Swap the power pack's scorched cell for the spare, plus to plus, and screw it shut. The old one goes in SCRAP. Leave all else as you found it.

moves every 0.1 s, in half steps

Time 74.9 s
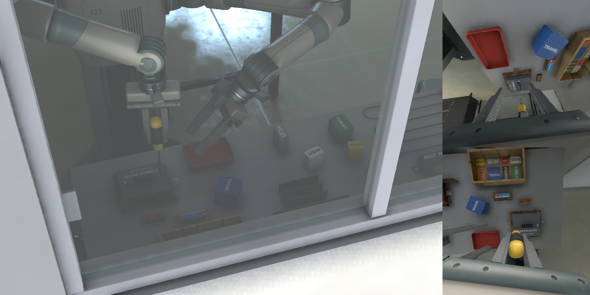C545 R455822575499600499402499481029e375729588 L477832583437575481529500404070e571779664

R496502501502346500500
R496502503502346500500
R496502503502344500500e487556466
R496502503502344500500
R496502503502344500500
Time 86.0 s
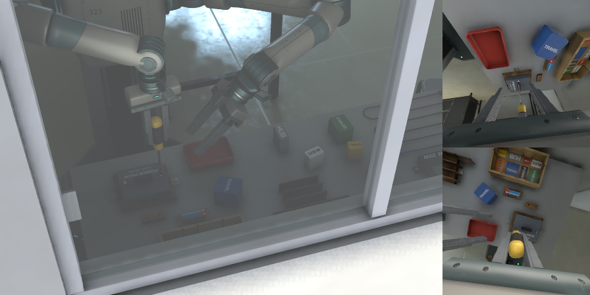C545 R455821575499600499413499450029e373733585 L477832583437575481529500404070e571779664

R496502503502346500500
R496502503500344500500
R496502503502344500500e491556469
R496502503502346500500
R496502503500346500500
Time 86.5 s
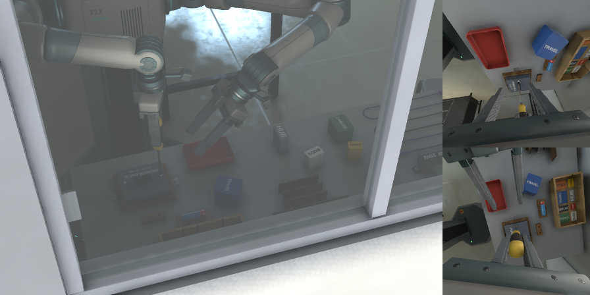C545 R455821575500600499504499400029e370743579 L477832583437575481529500404070e571779664

R496502503500346500500
R496502503500346500500e499550478
R496502503500346502500
R496502503500344502500
R496502501500344502500e504544483
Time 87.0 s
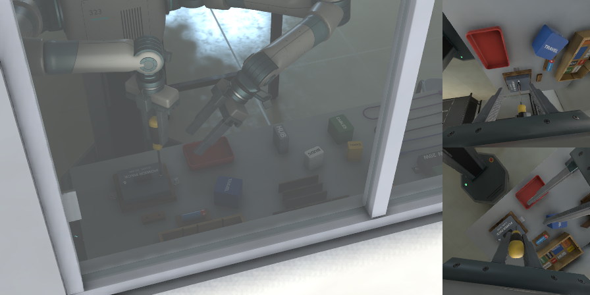C545 R455821575501600500590499457029e370752575 L477832583437575481529500404070e571779664

R496502501502344500500
R494502501502346500500
R494502501500354500500e504540487
R496502501500394500500
R496502503500440500500
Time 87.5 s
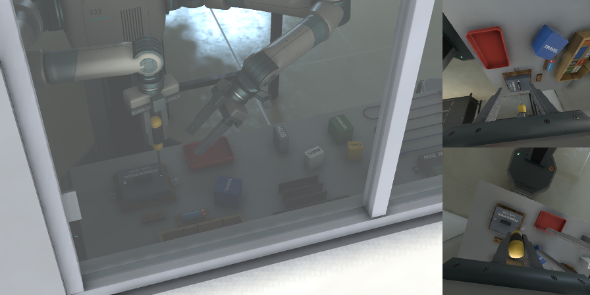C545 R455821575500600501584499555029e370760572 L477832583437575481529500404070e571779664

hold
hold
hold
hold
R498502500500508500500
